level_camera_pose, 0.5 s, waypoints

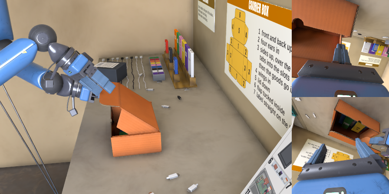R -150 352 890, 66 75 7, -51 37 78, 93. L -136 446 1048, 93 34 12, -15 5 99, 2. Base. Camera 557, -2 40 92, 100 6 0
R462588473566575507449537578093 L466612512593534512485505599002 B500500500

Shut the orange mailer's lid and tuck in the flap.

R462590473573568508453541578094 L466611511593534512486504599020
